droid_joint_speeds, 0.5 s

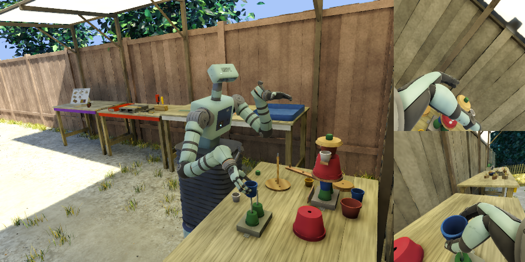R joints 13 41 26 111 39 -83 117, 530 -541 196, 78 14 -61, 18 -98 -1, 43, tips 12 10 104, 17 66 105, 3 65 105. L joints 65 0 -16 131 38 -117 147, 494 -29 470, 48 -87 -8, -87 -48 5, 81, tips 13 10 103, 18 -89 104, 3 -90 105. Torso joints 184. Base. Camera 922 -1418 728, -56 78 -28, 82 56 -8

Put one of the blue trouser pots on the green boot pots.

[-0.05, -0.07, -0.04, -0.06, -0.13, 0.19, -0.05, 0.65, 0.000, 0.000, 0.000, 0.000, 0.000, 0.000, 0.000, 0.000, 0.000, 0.00, 0.00, 0.00, 0.00, 0.00, 0.00, 0.00, 0.00, 0.000, 0.000, 0.000, 0.000, 0.000, 0.000, 0.000, 0.000, 0.000, 0.000, 0.000, 0.000, 0.000]
